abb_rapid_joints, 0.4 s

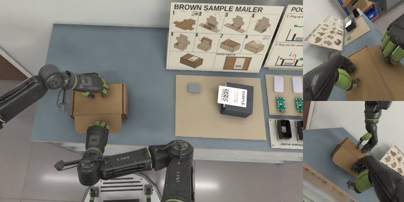R joints 44 15 -88 122 -5 -108 86, 359 19 70, 20 -1 -98, 98 0 20, 37, tips 15 21 124, 21 72 125, 4 73 125, -13 73 122, -27 76 109. L joints 71 26 -81 79 93 -55 -36, 517 18 100, 0 0 -100, -17 99 0, 26, tips 15 -26 125, 21 -68 125, 4 -67 125, -12 -68 121, -27 -70 109. Torso joints 452. Base. Camera 187 -185 1014, 31 -1 -95, -4 -100 0
T_ROB_R: MoveAbsJ [43.8,14.5,-88.1,121.8,-4.7,-107.7,86.5], vmax, fine, tool0;
T_ROB_R: g_MoveTo 36.9;
T_ROB_R: Set_thumb [14.7,20.9,124.4];
T_ROB_R: Set_index [20.9,72.3,125.0];
T_ROB_R: Set_middle [4.1,73.2,125.4];
T_ROB_R: Set_ring [-12.8,73.2,121.8];
T_ROB_R: Set_little [-27.4,75.6,109.0];
T_ROB_L: MoveAbsJ [70.6,26.4,-80.7,79.3,93.4,-55.2,-35.6], vmax, fine, tool0;
T_ROB_L: g_MoveTo 26.2;
T_ROB_L: Set_thumb [15.2,-26.0,124.5];
T_ROB_L: Set_index [20.9,-67.6,125.5];
T_ROB_L: Set_middle [4.0,-66.9,125.4];
T_ROB_L: Set_ring [-12.3,-68.0,121.5];
T_ROB_L: Set_little [-27.2,-70.3,109.5];
Set_torso [451.9];
Set_base [0.0,0.0,0.0];

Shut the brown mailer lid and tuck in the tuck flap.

T_ROB_R: MoveAbsJ [36.7,11.1,-89.4,130.1,-17.7,-115.3,82.9], vmax, fine, tool0;
T_ROB_R: g_MoveTo 37.2;
T_ROB_R: Set_index [20.9,72.7,125.2];
T_ROB_R: Set_middle [4.1,72.7,125.5];
T_ROB_R: Set_ring [-12.8,73.3,121.8];
T_ROB_R: Set_little [-27.3,75.4,108.8];
T_ROB_L: MoveAbsJ [73.3,25.7,-80.5,76.9,96.9,-57.2,-38.4], vmax, fine, tool0;
T_ROB_L: g_MoveTo 29.2;
T_ROB_L: Set_thumb [14.8,-22.9,125.3];
T_ROB_L: Set_index [20.9,-67.1,125.6];
T_ROB_L: Set_middle [4.0,-67.0,125.5];
T_ROB_L: Set_ring [-12.3,-67.9,121.3];
T_ROB_L: Set_little [-27.3,-70.4,109.5];
Set_base [0.1,-0.1,0.0];
